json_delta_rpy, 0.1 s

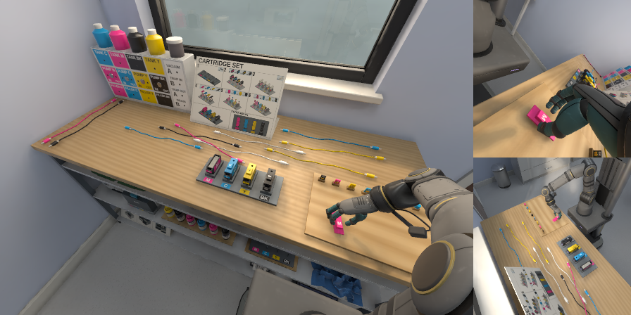R 347 -6 41, 0 0 -100, -14 99 0, 27, tips 13 19 105, 20 59 105, 5 59 105. Base. Camera 15 187 553, 65 25 -72, 36 -93 0

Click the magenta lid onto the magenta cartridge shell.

{"arm": {"position": {"x": 0.0, "y": 0.0, "z": -1.5}}}
